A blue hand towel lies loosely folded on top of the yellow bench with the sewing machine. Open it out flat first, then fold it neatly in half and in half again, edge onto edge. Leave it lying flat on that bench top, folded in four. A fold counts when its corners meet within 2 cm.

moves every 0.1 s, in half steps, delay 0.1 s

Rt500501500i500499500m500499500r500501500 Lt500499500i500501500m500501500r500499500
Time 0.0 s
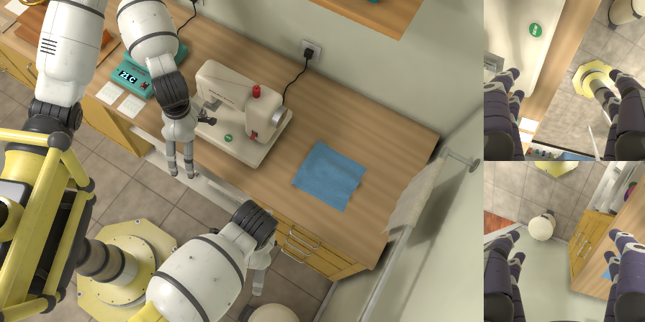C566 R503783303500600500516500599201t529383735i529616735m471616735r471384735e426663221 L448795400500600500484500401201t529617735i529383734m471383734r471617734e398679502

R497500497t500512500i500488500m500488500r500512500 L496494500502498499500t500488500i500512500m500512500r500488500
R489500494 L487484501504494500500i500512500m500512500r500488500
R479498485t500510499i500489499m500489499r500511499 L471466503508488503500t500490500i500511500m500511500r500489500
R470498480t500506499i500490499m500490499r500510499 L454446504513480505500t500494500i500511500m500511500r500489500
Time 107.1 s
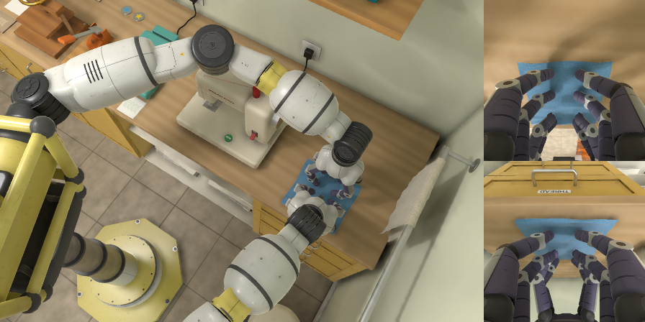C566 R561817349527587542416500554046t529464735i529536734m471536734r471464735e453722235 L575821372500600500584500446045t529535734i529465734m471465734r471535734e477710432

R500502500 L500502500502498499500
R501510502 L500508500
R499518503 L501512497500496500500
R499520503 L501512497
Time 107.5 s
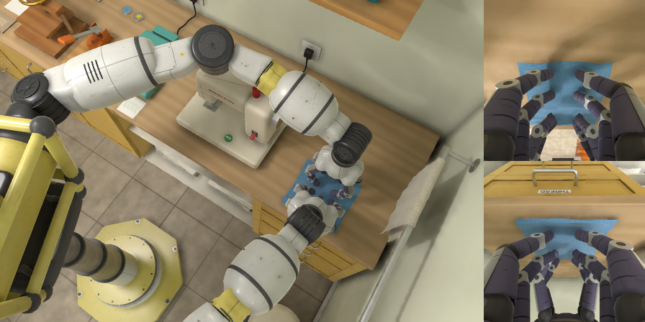C566 R561818349527587542416500554045t529464734i529536734m471536734r471464735e453723235 L575822372500600501585500447045t529535734i529464734m471465734r471535734e477711431

R501514502 L499512498
R501512502 Lr500502501
R500510500i500501501
L499510498t500501501m500499501
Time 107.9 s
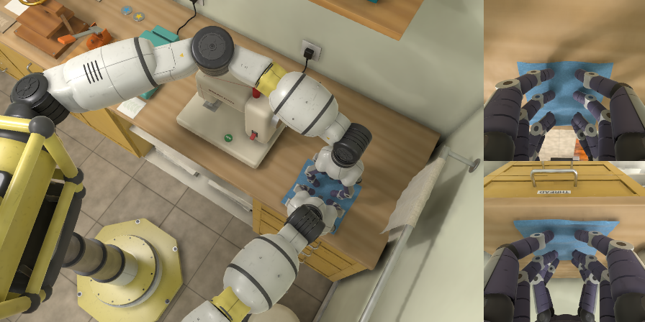C566 R561819350527587542416500554045t529464734i529535734m471536734r471464735e453723236 L575822372500600500585500448045t529535734i529465734m471465734r471535734e477711431

Rt501504500i500497501m500496500r500505500 Lt500496501i500504501m500504501r500497501
L500508500
R500508500t500505500m500496500r500505500 Lt500495500i500505500m500505500r500496500
Rt500505500i500495500m500496500r500505500 Lt500494500i500506500m500506500r500495500
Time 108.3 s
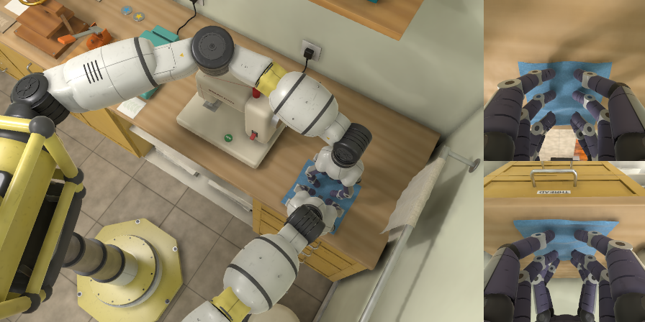C566 R560818350527587542416500554040t529468734i529534735m471532734r471469735e453723236 L575822372500600500585500448036t530531735i529469735m471469735r471532735e477711431

Rt500505500m500496500r500505500 Lt500494500i500506500m500506500r500495500
Rt500505500i500495500m500496500r500505500 Lt500494500i500505500m500505500r500495500
Rt500505500i500495500m500496500r500505500 L500510500t500494500i500505500m500505500r500495500
Rt500505500m500496500r500505500 Lt500494500i500505500m500505500r500495500
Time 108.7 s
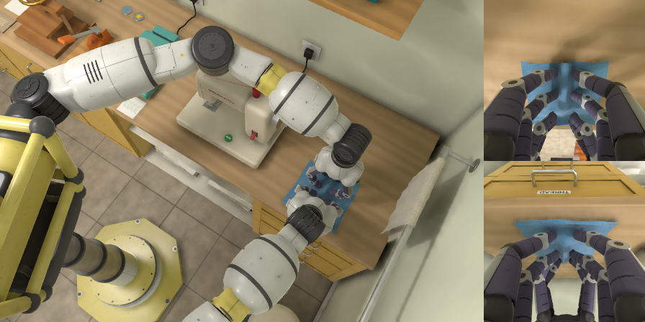C566 R560818349527587542416500554032t529473735i529531734m471527734r471475735e453723236 L575822372500600500585500448024t530524735i529474735m471474735r471526734e477711431

Rt500505500i500495500m500496500r500505500 Lt500494500i500505500m500505500r500495500
Rt500505500i500495500m500496500r500505500 L499510503t500494500i500505500m500505500r500495500
Rt500505500m500496500r500505500 Lt500494500i500505500m500505500r500495500
Rt500505500i500495500m500496500r500505500 Lt500495500i500505500m500505500r500496500
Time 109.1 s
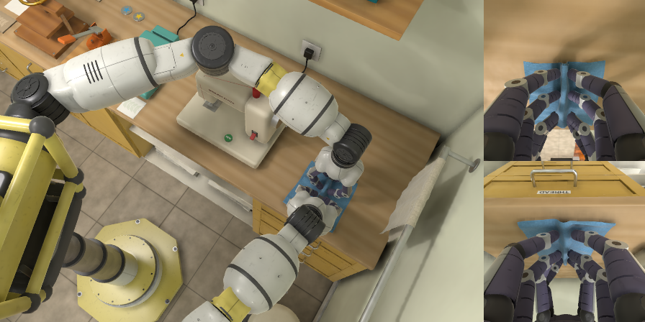C566 R561818349527587542416500554022t529478735i529527734m471523734r471481735e453723236 L575822372500600500585500448010t530516735i529480735m471480734r471520734e477711431

Rt501505500i500495500m500496500r500505500 Lt500495500i500505500m500505500r500496500
Rt501506500m500496500r500505500 Lt500495500i500505500m500504500r500496500
Rt501506500i500495500m500496500r500505500 Lt500495500i500505500m500504500r500496500
Rt500506499i500495500m500496500r500505500 Lt500498500i500505500m500504500r500496500
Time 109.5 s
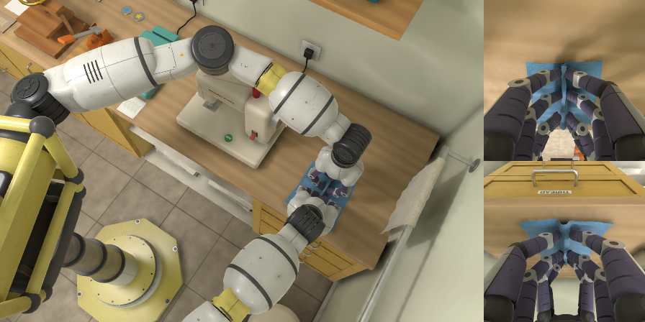C566 R561818349527587542416501554012t529484735i529522734m471518734r471486735e453723236 L575822372500600501585500448001t530511735i529484735m471485734r471515734e477711431

Rt500506499i500495500m500496500r500505500 Lt500500499i500501499m500504500r500496500
Rt500506500i500495500m500496500r500505500 Li500501499m500505500r500495500
R500508500m500496500r500505500 Lm500506500r500495500
Rt501505500i500496500m500495500r500505500 Lt500494498i500508497m500507497r500493497
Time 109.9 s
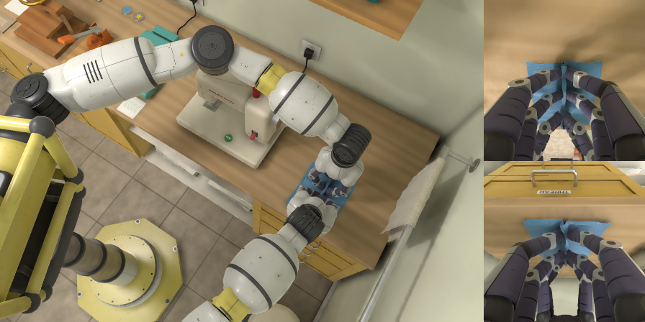C566 R560818349527587542416500554002t529490735i529518735m471514735r471491735e453723236 L575822372500600500585500448002t530512735i529485735m471487736r471514735e477711431

Rt501505499i500494500m500495500 Lt500484494i500522491m500521490r500479490
Rm500494499 Lt500476488i500534483m500534481r500466482
Rt500502499i500499499m500492499 Lt500474486i500538480m500537479r500463480
Ri500499499m500492499
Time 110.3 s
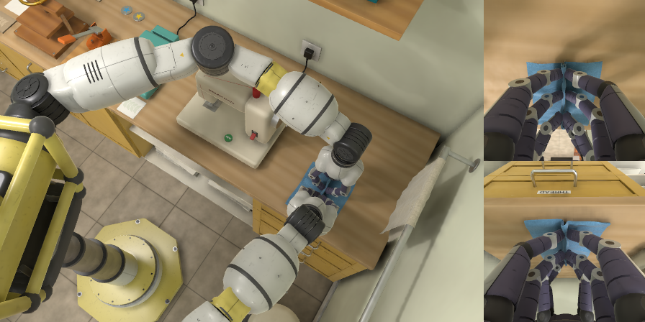C566 R560818349527587542416500554001t529490736i529518736m471513736r471491737e453723236 L575822372500600500585500448000t530511734i529485734m471487735r471513734e477711431

Rt500503499i500496499m500496498r500505498 L500508500m500537480
Rt500512495i500483494m500484492r500519491
Rt500521490i500469487m500470484r500532483
R500508500t501528485i500460480m500461478r500541476 L500510500
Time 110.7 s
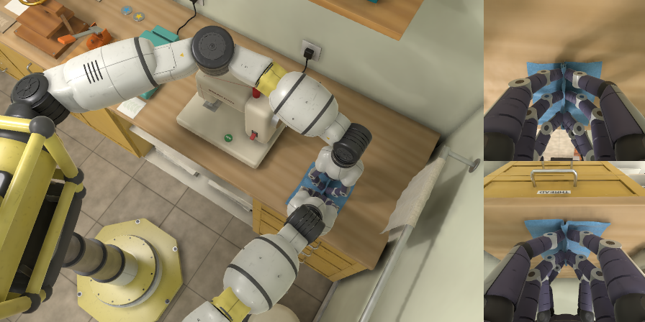C566 R560818350527587542416500554000t529492735i529517735m471511735r471493736e453723236 L575822372500600500585500448000t530511734i529485734m471487734r471513734e477711431

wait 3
R500496500 L499498503
R497480503 L495482504
R490452508500502500500t500525487i500463482m500465481r500537479 L491454506500502500500
R483426511500502500500t500520490i500471487m500472486r500529485 L486428508
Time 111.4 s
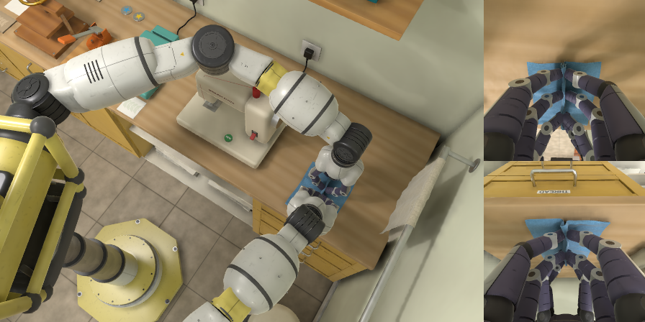C566 R560816350527587542416500554000t529492735i529517735m471511735r471493736e453720234 L574820372500600501585500447000t530511734i529485734m471487734r471513734e476709433

R477416514t501515493i500478491m500479490r500522489 L482414514
R477420514t501517492i500474489m500475488r500526487 L478420515498502501500
R487428512497500499500t501520491i500471487m500472486r500530485 L487428510497502499500
R501442502497500497500t500522488i500467484m500468483r500533482 L501442502497500497500
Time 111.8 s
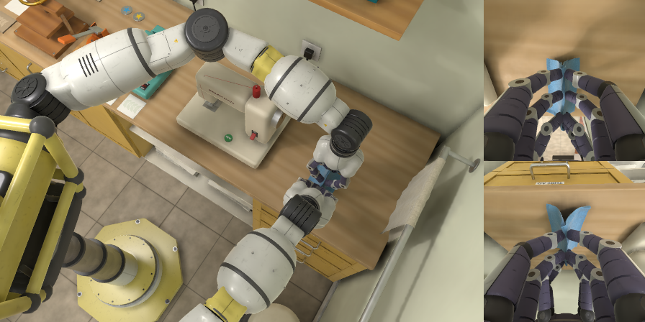C566 R556799353529586542417501555000t529491735i529517735m471512735r471492736e452707232 L571803375502600500584499446000t530511734i529485734m471487734r471513734e472699441

R524484484495498493500t500521489i500468485m500469484r500532483 L526484483495500493500
R548530470494498490500t500517492i500474489m500475488r500526487 L548528470493500492500
R559560465493500488500t501520491i500471487m500472486r500529485 L559560465492500490500e517536467
R556562468492500486500t501522489i500467485m500468484r500533482 L557560466492500486500e514534475
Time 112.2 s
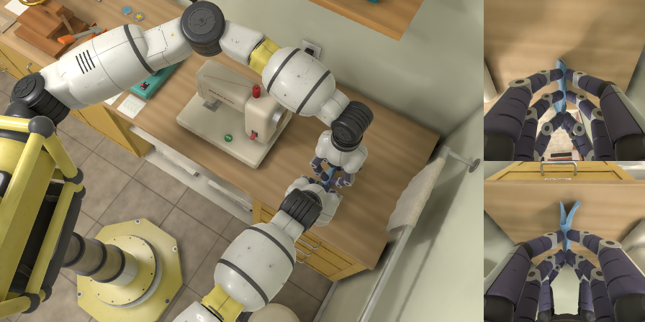C566 R562798348533587538417508554000t529491735i529517735m471511735r471492736e452709234 L577802371506600495584492446000t530511734i529485734m471487734r471513734e474702437

R550554469491500482500t501525487i500464482m500465481r500536479 L551556466491500482500e508534488
R549554467491502482500t500527486i500460480m500461479r500540477 L553554465490500480500
R555556465491502482500t500527485 L558558468490500480500
R552554468492502486500 L554552469491500484500
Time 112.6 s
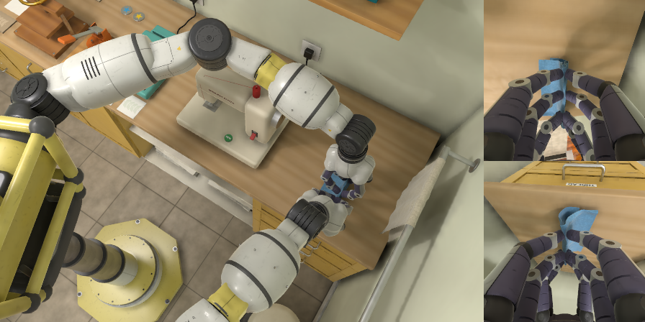C566 R575811340543585532418521553000t529492735i529517735m471511735r471493735e453716237 L591815362517598488582479447000t530511734i529485734m471487734r471513734e477710432

R540536475495502489500 L541534474493500488500
R528520484496502491500 L528520480496500491500
R515508489 L516510491499498492500
hold
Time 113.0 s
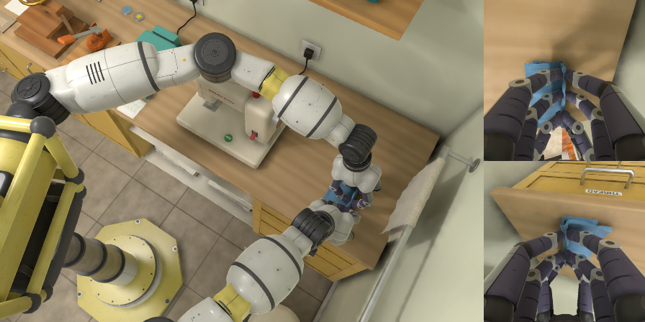C566 R582816337547583529420527553000t529492735i529517735m471511735r471493735e453720239 L597820358522597486581474448000t530511734i529485734m471487734r471513734e478715427

Rt500525487i500464482m500464481r500536479
Rt500520490i500471487m500472486r500529485
Rt500514494i500479492m500480491r500521490
Ri500480492m500481491r500520490
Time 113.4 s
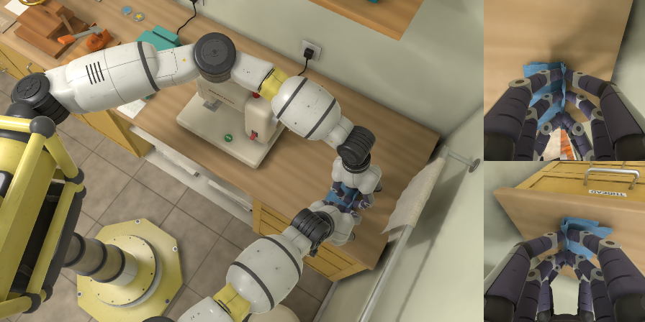C566 R582816336548583529420528553000t529491735i529517735m471511735r471492736e453720239 L597820358524596486581472448000t530511734i529485734m471487734r471513734e478715428

hold
L499502498
hold
hold
hold
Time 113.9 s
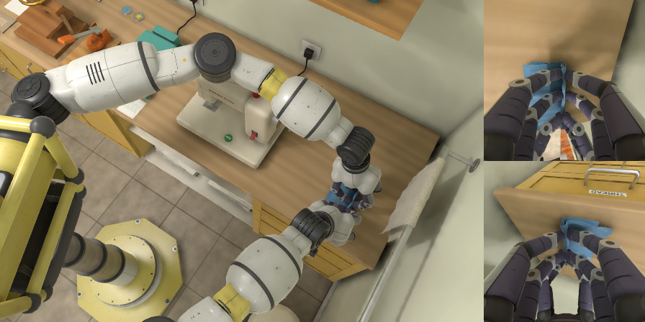C566 R582816336548583529420528553001t529491735i529517735m471512735r471492736e453720239 L597820358524596486581472448000t530511734i529485734m471487734r471513734e478715428

R506500498499500498500 L504498498497500499500
R511500495497500497500 L506498498497500497500
R513500495496500495500 L508500499496500495500
R512498497498500494500 L507500497495500493500
R511498495498500494500 L506500498495500493500
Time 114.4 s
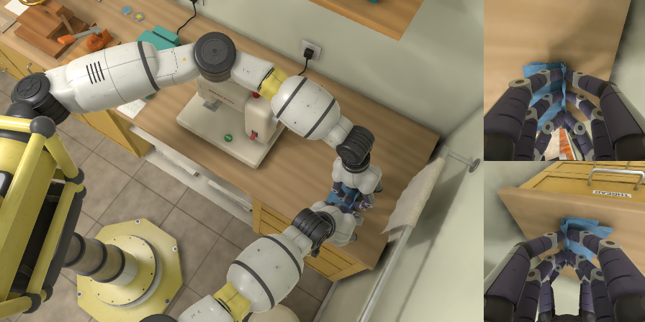C566 R584816335550582527421531553001t529491735i529517735m471512735r471492736e452720240 L599820357526595484580469449000t530511734i529485734m471487734r471513734e477715430

R513498495496500495500 L506498498498500494500
R513498495495500493500 L506500498498500494500
R511500495 L507500497496500495500
R507500495498500496500
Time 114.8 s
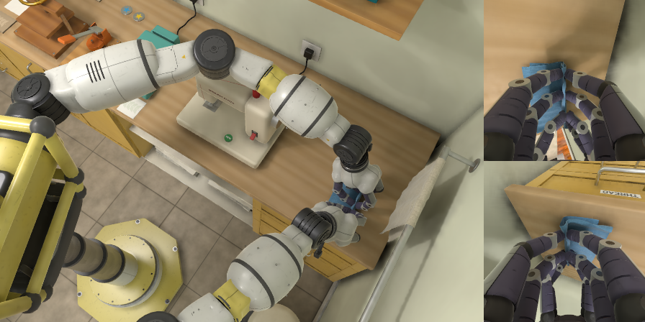C566 R587816334553581525422535552001t529491735i529517735m471512735r471492736e452720241 L600820356530594481579465450000t530511734i529485734m471487734r471513734e477716432

R502500499
hold
hold
hold
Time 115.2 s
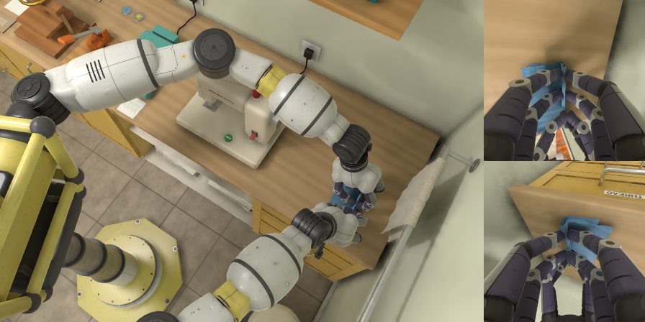C566 R587816334554580525422536551001t529491735i529517735m471512735r471492736e452720241 L600820356530593481579464450000t530511734i529485734m471487734r471513734e477716433

hold
L501498502
hold
hold
hold
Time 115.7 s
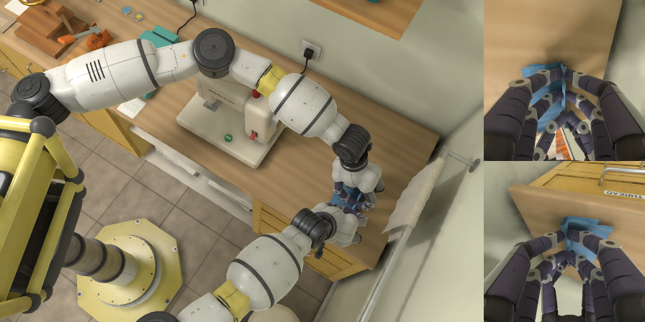C566 R587816334554580525422536551001t529491735i529517735m471512735r471492736e452720241 L601820357530593481579464450000t530511734i529485734m471487734r471513734e477716433

R502498499t501513493 L502500499t500475487i500537481m500536481r500464481
R504498498t501505496i500488495m500490494r500510494 L504498498t500486492i500524488m500523488r500477488
R505496496t500489499i500503498m500507498r500491498 L505496496503500501500t500508498i500499497m500498497r500502497
R507496495t500479500i500514500m500518500r500478499 L507496495t500523500i500481500m500479500r500520500
R509496494t500479500i500517501m500519501r500477500 L510496492501500502500t500525501i500476501m500476501r500524501
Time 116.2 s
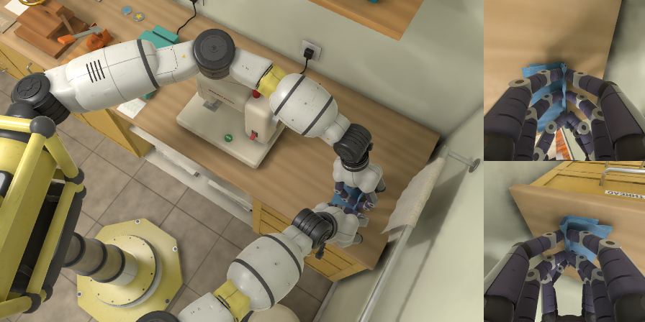C566 R588815333554580525422536551013t529480734i529520733m471518733r471485734e452720241 L601819356530594481579465450011t530520733i529483732m471483732r471517732e477716431

R509498494t500487500 L512496493501500502500i500479503m500479502r500521502
R511498491t500496500i500505500 L516496491t500505501i500492501m500492501r500508501
R514496486 L517496489503500501500
R514496488 L516496487503500501500t500499500m500501500r500499500
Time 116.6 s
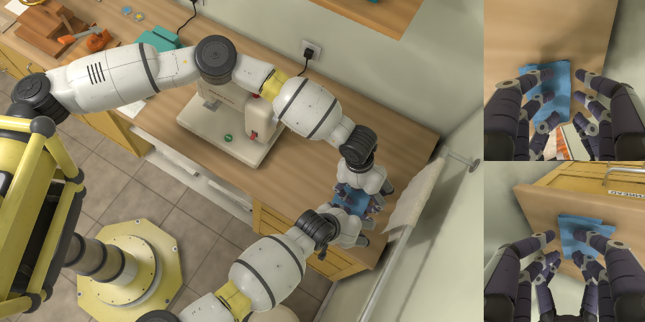C566 R590814332554581525422536551039t529468735i529532735m471531735r471468734e452721242 L604818355528594482580466450047t530537735i529464735m471463735r471537735e479717425

R516498487 L519498488503500501500
R517498489 L519500488
R513498490 L517500489503500501500
R511498491 L513496490
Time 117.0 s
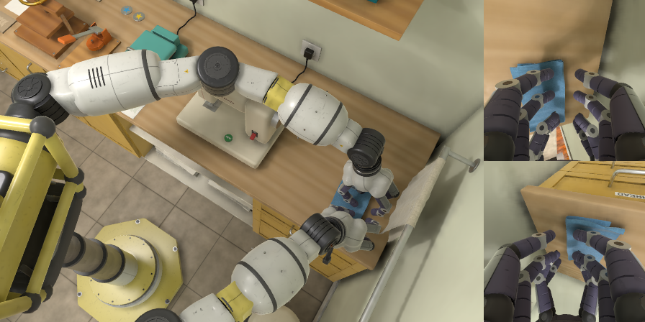C566 R593814329553581525422535551039t529468735i529532734m471532735r471468734e452724243 L608818352527595482580468449046t530536734i529464735m471464735r471536734e480720416

R510496492 L510496494
L507498495
hold
L500500500500500500500
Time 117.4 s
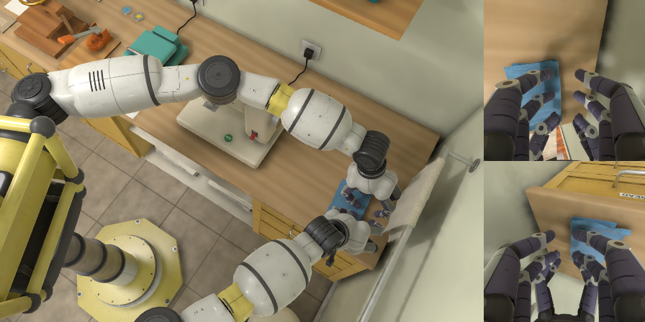C566 R595813328553581525422536551039t529468735i529532734m471532735r471468734e452724244 L609817351526595483580469449046t530536734i529464735m471464735r471536734e481720412

R502500499
R502500499
hold
R498498501
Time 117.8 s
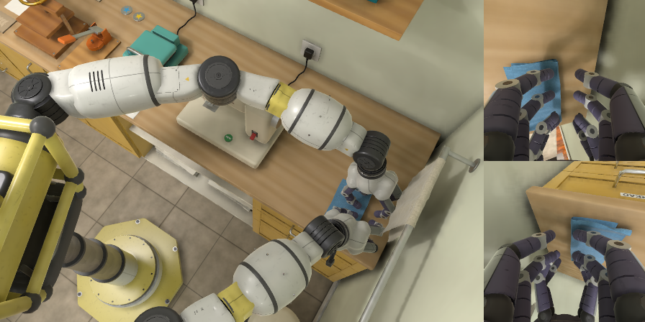C566 R595813328554580525422536551039t529468735i529532734m471532735r471468734e452724244 L609817351526595483580469449046t530536734i529464735m471464735r471536734e481720412

R494494500 L495490504
R486490497 L485480506
R475484493501500502500 L461474505505498507500
R463480489502500506500 L436478502508498514500
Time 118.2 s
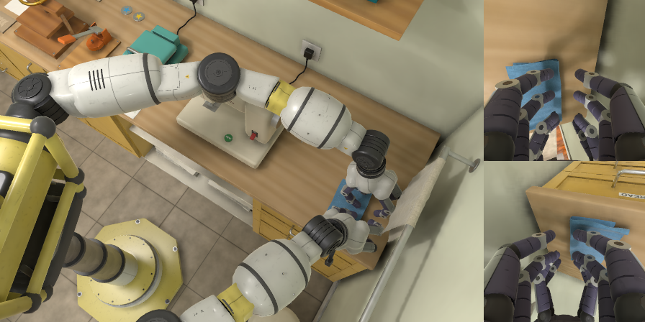C566 R593812327554580525423536552039t529468735i529532734m471532735r471468734e453720239 L607815352526595484580469449046t530536734i529464735m471464735r471536734e480716417

R455478484506498510500 L418490495510500520500
R450480479508498514500 L412498495513500521500
R447482476509498518500 L410504491514500523500e500476494
R444486475510498520500 L412504491512500525500e501478482
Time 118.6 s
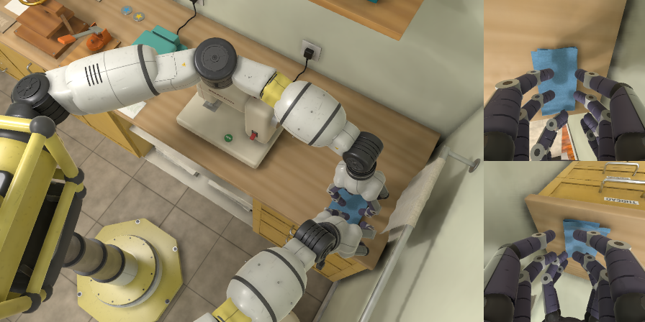C566 R583808324550582528421530553039t529468735i529532734m471532735r471468734e453712225 L590813351516598492583482448047t530536734i529464735m471464735r471536734e479709422

R446486473511498521500 L415504492512500525500
R446486473511498521500 L416504491512500525500
R444486475513498521500e494492438 L430510492510500520500
R446488474513496521500 L449516493506500515500
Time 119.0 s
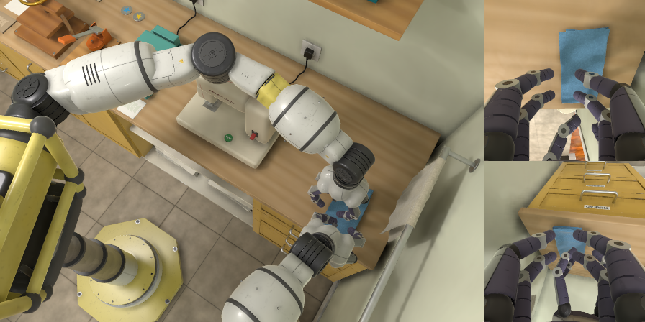C566 R570805318539585535418514555039t529468735i529532734m471532735r471468734e452708211 L570814350501600501585499447046t530536734i529464735m471464735r471536734e478706421

R452490478510496520500 L465520495505500511500
R460492482507498517500 L476524495
R469494487505498513500 L483524494
R479494491505498511500 L486522497
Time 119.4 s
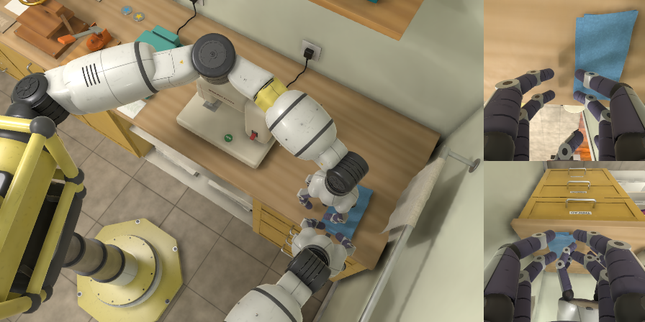C566 R561803315530586540417504555039t529468735i529532734m471532735r471468734e450708201 L565818349498600503585504448046t530536734i529464735m471464735r471536734e479707420

R490498496
L497504499
R500500500
L500500500
